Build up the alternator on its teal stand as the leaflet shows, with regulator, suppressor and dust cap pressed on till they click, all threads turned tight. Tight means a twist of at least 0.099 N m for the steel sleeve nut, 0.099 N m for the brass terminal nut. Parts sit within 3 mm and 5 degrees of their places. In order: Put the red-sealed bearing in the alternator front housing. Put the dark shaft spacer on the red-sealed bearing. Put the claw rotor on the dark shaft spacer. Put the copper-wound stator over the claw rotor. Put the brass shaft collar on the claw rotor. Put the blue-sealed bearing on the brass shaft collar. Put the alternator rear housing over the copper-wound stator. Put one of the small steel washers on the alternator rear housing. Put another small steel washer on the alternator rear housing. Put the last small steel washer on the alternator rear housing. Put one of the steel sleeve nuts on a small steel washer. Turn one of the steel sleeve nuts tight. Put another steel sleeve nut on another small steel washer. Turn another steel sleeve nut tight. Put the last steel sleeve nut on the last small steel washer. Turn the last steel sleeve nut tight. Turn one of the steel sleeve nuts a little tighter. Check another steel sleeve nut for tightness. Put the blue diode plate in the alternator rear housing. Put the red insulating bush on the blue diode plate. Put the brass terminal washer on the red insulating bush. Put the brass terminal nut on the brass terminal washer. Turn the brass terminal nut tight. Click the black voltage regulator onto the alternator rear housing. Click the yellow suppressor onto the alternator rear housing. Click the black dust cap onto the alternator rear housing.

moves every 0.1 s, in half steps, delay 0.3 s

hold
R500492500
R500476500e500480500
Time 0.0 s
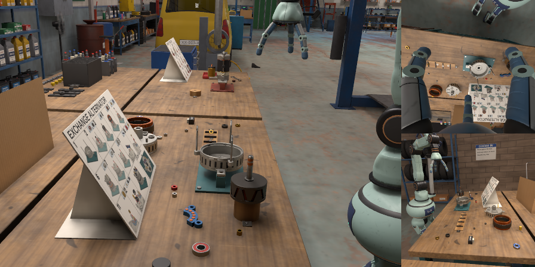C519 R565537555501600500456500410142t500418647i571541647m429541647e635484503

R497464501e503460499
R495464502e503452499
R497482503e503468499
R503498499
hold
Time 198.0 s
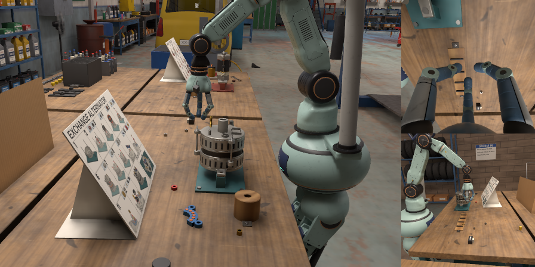C519 R497600585501600499416501554027t500478646i519510646m482511646e566485591

R441546572501436503500
R442546575501436503500
R442544575502438501500
R445540568502442501500
R451538559503448503500
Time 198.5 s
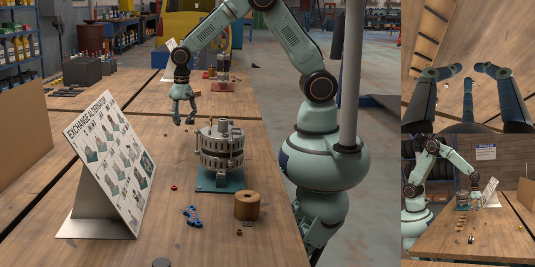C519 R481612605501600499400501497027t500478646i519510646m482511646e549496599

R463528545501460503500
R477518529502474501500
R487510514502486501500
R496504505
hold
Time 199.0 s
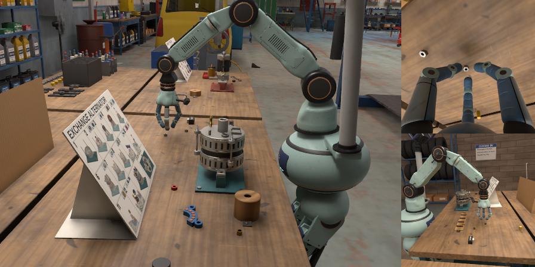C519 R468623622501600499414500450027t500478646i519510646m482511646e537509607

hold
hold
hold
hold
R498516499500506500500
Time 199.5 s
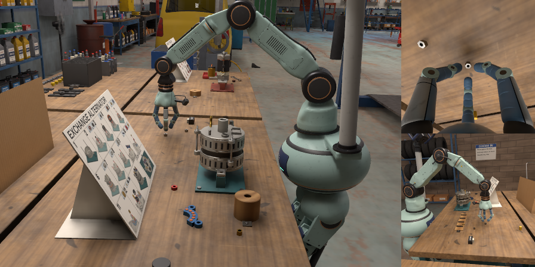C519 R466624624501600500417501444027t500478646i519510646m482511646e536511608

R497532501499512502500
R499534502500512500500
R499526502500510500500
R500516500
hold
hold
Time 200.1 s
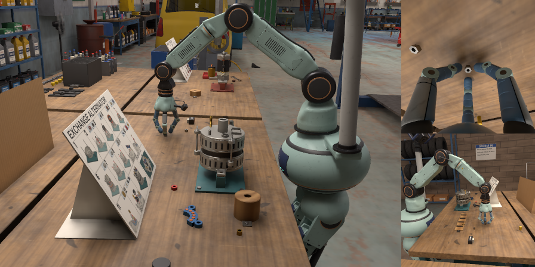C519 R466630624500600500413500450027t500478646i519510646m482511646e534513609

Rt500504500i496498500m504498500
hold
Rt500504500i496498500m504498500
Rt500504500i496498500m504498500
Rt500504500i496498500m504498500
Rt500504500i496498500m504498500
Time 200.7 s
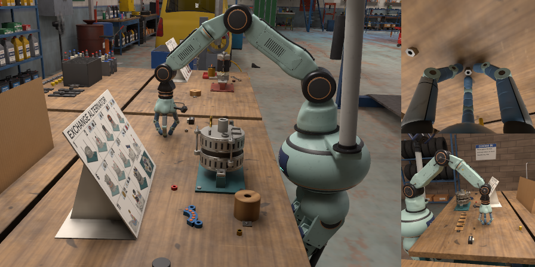C519 R466631624500600500412500452022t500481646i516509646m484509646e533514609

Rt500504500i496498500m504497500
Rt500504500i496498500m504497500
Rt500502499i496498498m504498498
Rt500506496i491495494m509495494
Rt500511493i486492490m515492490
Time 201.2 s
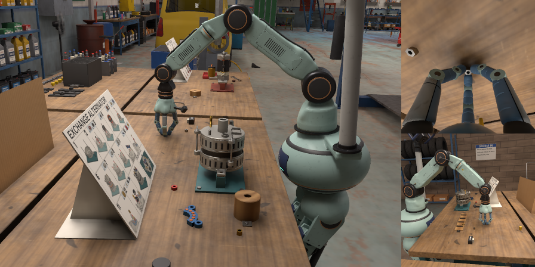C519 R466631624500600500412500452011t500487647i512507647m489507647e533514609

Ri486492491
Rt500510495
hold
hold
hold
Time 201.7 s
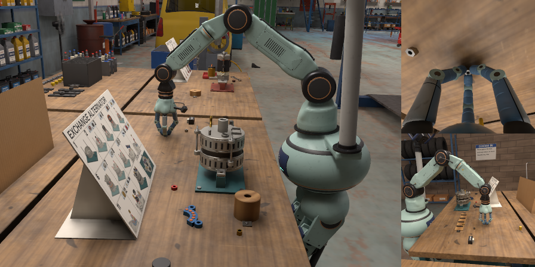C519 R466631624500600500412500452008t500488645i510506646m490506646e533514609

R501482498500486500500
R503462493500470500500
R508450477500452500500
R513446460500440500500
R522452438500432500500
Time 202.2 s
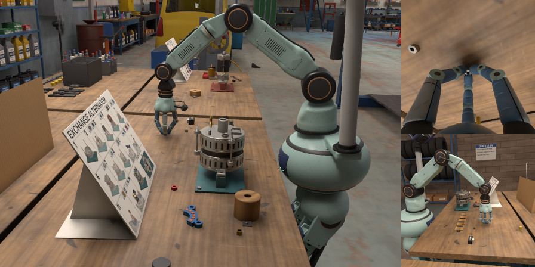C519 R466628624500600500416500446008t500488646i510506646m490506646e534513609

R528460420500428500500
R530464415501426498500
R530464415501426498500
R531464413500428500500
R531464413500428500500
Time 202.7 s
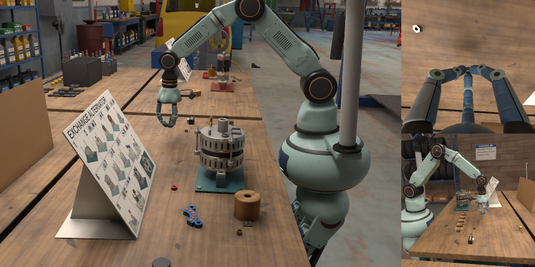C519 R471616609500600500462500408008t500488646i510506646m490506646e541503602

R529464412501428498500
R529464412499426497500
R529464412498426499500
R531464413498428499500
R530464415500428500500
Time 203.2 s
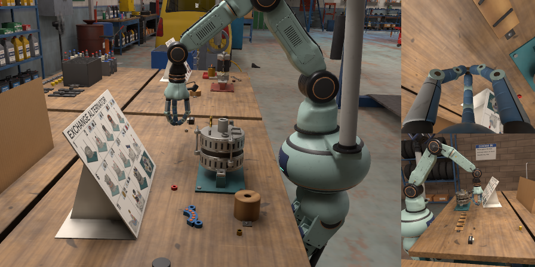C519 R479606585500600501529501404008t500488646i510506646m490506646e551495591

R531462413500426500500
R530464415501428498500
R528464414499428497500m513491491
R529464412498428499500
R530464415500428500500
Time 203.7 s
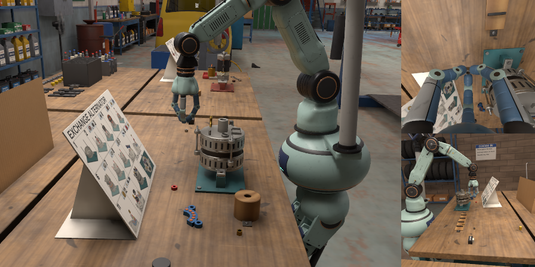C519 R487596561499600501583501445008t500488646i510506646m490506646e560489584

R528468420500432500500
R524470428498438499500
R519476445498454499500
R514484462498468499500
R506492481498484499500
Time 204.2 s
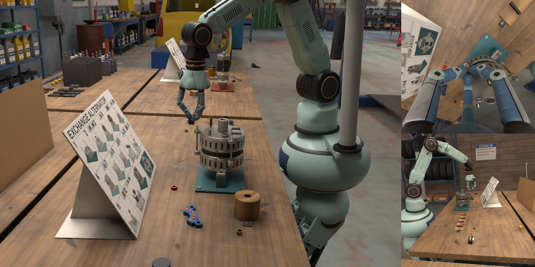C519 R495587539499600501600501508008t500488646i510506646m490505646e565487577

hold
hold
R500500500500500500500
hold
hold
Ri488492493m514493492
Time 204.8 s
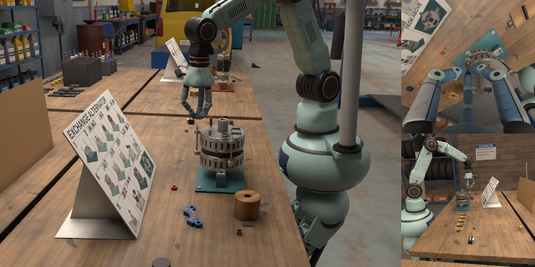C519 R497584532500600500596500527008t500488646i510506646m490505646e567487574

hold
hold
R500518500
R500534500
R500534500
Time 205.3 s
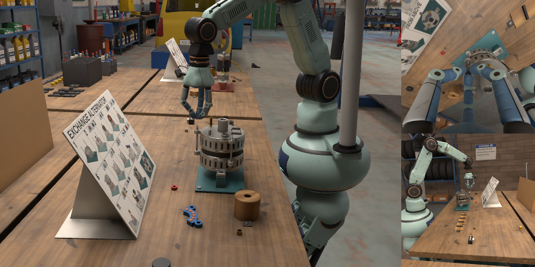C519 R497584532500600500596500528008t500488646i511505646m491506646e567487574

R501524498
R500512500
R500504500
Ri486493492m512492492
hold
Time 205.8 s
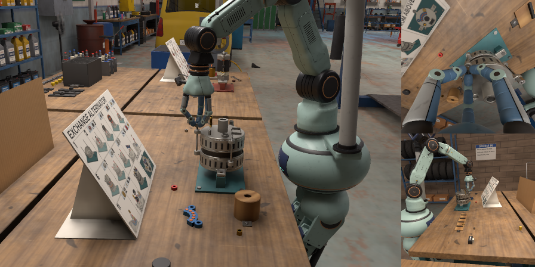C519 R498590532500600500596500528008t500488646i511505646m491506646e565488573

hold
R500502500
R500506500
R500506500
R498506499500504500500
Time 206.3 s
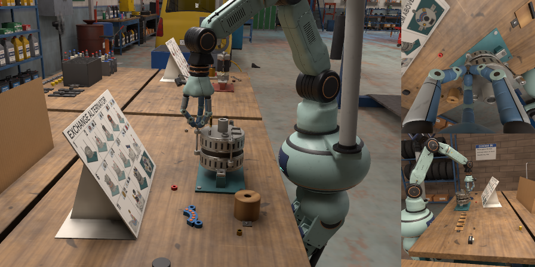C519 R497590532500600500596500528008t500488646i511506646m490506646e564489573

R498502499500524500500
R500502500500550500500
R500502500500578500500
R499502502498596499500
R499502502498604499500
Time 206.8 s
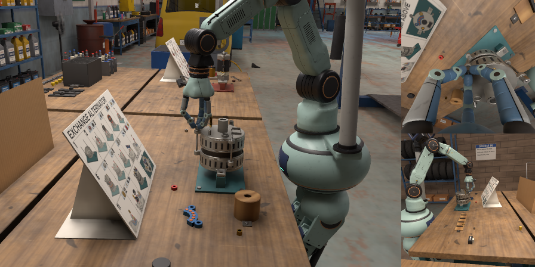C519 R497592532500600500599500515008t500488646i510506646m490506646e564489573

R500502500501606498500
R500502500501606498500
R500502500498606499500
R499502502498606499500
R499502502500606500500
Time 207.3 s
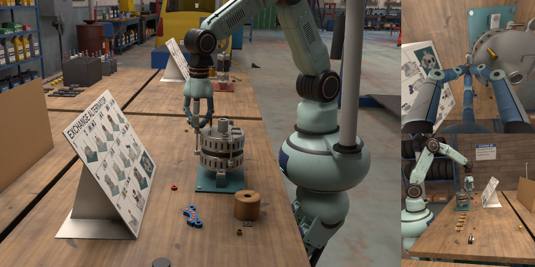C519 R497592532500600500573500432008t500488646i510506646m490506646e564489573

R500502500500606500500
R500500500500606500500
R500500500498606499500
R500502500498606499500
R500502500498606499500
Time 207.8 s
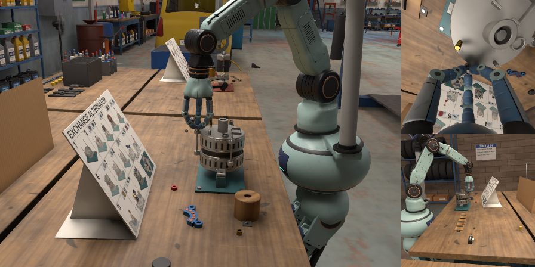C519 R497592532500600500483500401008t500488646i510506646m490506646e564489573

R500500500500604500500
R500500500500606500500
R500502500498606499500
R500500500498606499500
R500500500500606500500
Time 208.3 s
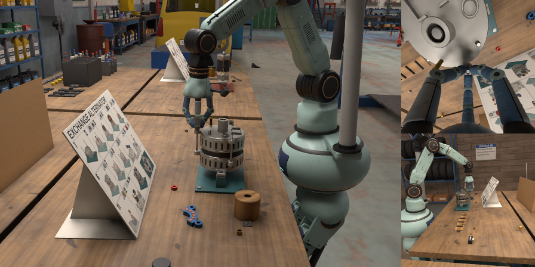C519 R497592532500600500408500460008t500488646i510506646m490506646e564489573

R500502500500604500500
R500500500498606499500
R500500500498606499500
R500500500500604500500
R500500500500606500500
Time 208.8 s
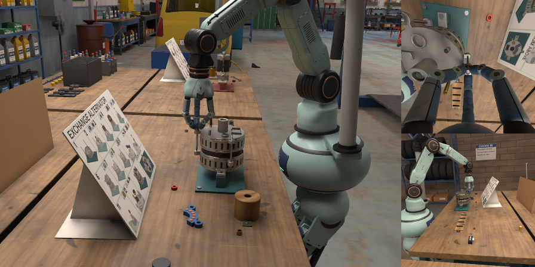C519 R497592532500600500416500554008t500488646i510506646m490506646e564489573

R500500500500606500500
R500500500500606500500
R500500500500604500500
R500500500500606500500
R500500500500600500500
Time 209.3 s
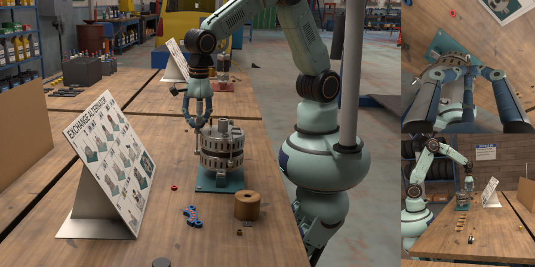C519 R497592532500600500499500600008t500488646i510506646m490506646e564489573

R500500500500562500500
hold
hold
hold
R500500500500500500500t500505497i493496496m507495496
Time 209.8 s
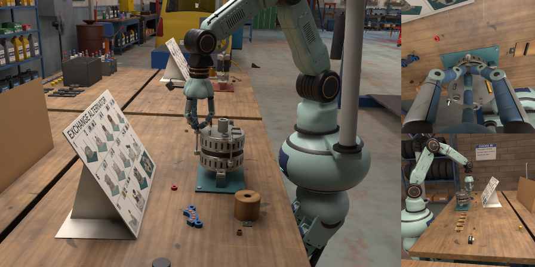C519 R497592532500600500569500572008t500488646i510506646m490506646e564489573

Rt500499500i499500500m501500500
Rt500498500i502501500m498501500
Rt500497500i503502500m497502500
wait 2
Rt500499500i502501500m498501500
hold
R500500500500484500500t500499501
R500502500500454500500t500499501
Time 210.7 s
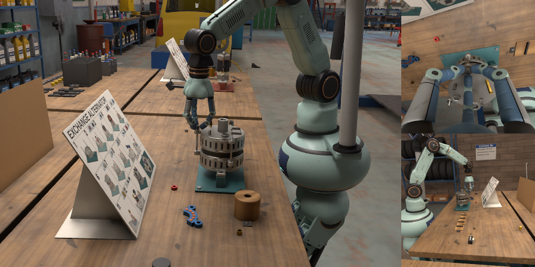C519 R497592532500600500569500572016t500484646i514508646m487508646e564489573

R500502500500424500500i501501501m499500501
R500500500500404500500t500499500
R500500500500394500500
R500500500500392500500
R500500500500388500500
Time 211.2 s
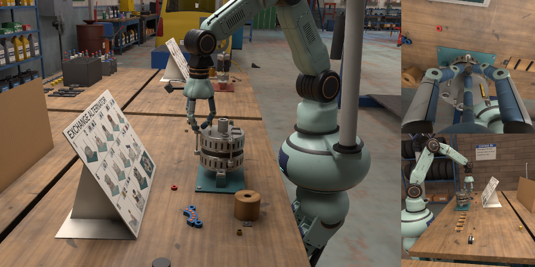C519 R497592532500600500534500594019t500483647i515509646m485509647e564489573

R498500499500390500500
R498500499500390500500
R500500500500388500500
R500500500500390500500
R500500500500392500500
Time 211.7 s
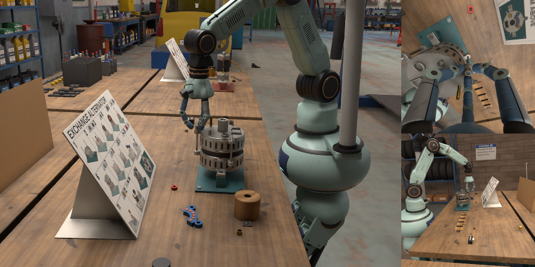C519 R497592532500600500438500578020t500482647i516509647m484509647e564489573

R500500500500390500500
R500500500500390500500
R499500502502390501500
R499500502502388501500
R500500500500388500500
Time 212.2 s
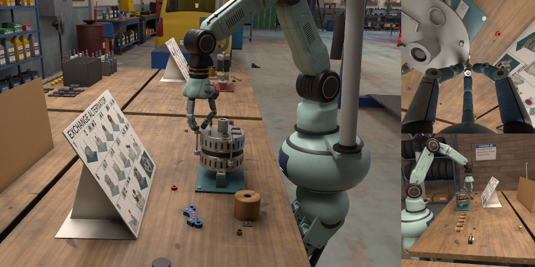C519 R497592532500600500401500487020t500482647i516509647m484509647e564489573

R501500498500388500500
R500500500500390500500
R500500500500390500500
R500500500500390500500
R500500500502390501500
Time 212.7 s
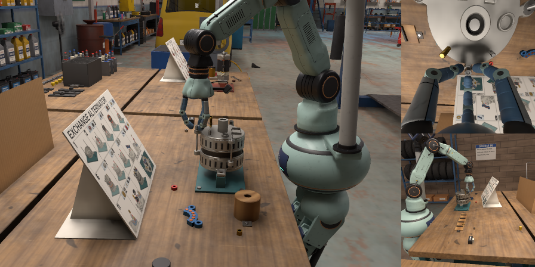C519 R497592532500600500461500408020t500482647i516509647m484509647e564489573

R500500500502388501500
R500500500500390500500
R500500500500390500500t500505500i495497500m505497500
R500500500499390502500
R500500500499428502500t500505500i495497500m506497500
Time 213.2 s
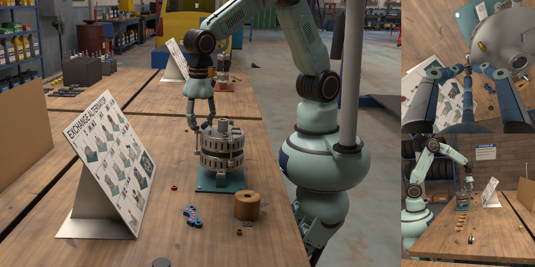C519 R497592532501600500559500420020t500482647i516509647m484509647e563489573

R500500500500496500500t500505500i494497499m506497499
R500500500500556500500t500501500i498499499m503499499
R500500500500592500500t500504497i493496495m508496495
R500500500500608500500t500509495i487493492m513492492
R500500500500610500500t500512493i483491490m517490489
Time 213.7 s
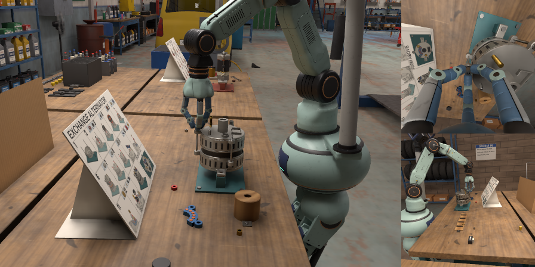C519 R497592532500600500591500459010t500487647i512507648m489506648e564489573

R500500500498612499500t500511494
R500500500498612499500m516491490
R500498500498612499500i485492491
R500498500500612500500
R500498500500612500500
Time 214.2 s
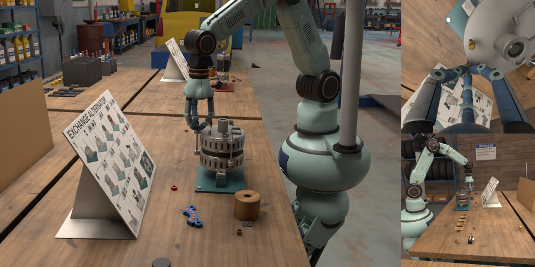C519 R497592532500600500515500401008t500488646i511506646m490506647e564489573

R500498500498612499500
R500498500498612499500
R500498500498612499500
R500498500500610500500
R500498500500612500500
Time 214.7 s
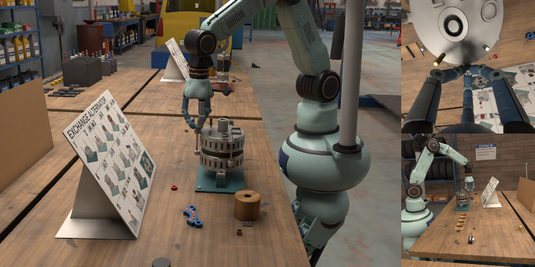C519 R497592532500600500422500438008t500488646i511506646m490505647e564489573

R500498500498612499500
R500498500498612499500
R500498500500612500500
R500498500500612500500
R500498500498612499500
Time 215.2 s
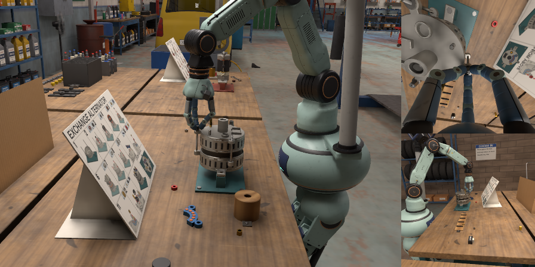C519 R497592532500600500407500536008t500488646i511506646m490505647e564489573

R500498500498612499500
R500498500500612500500
R500498500500612500500
R500498500500612500500
R500498500500612500500
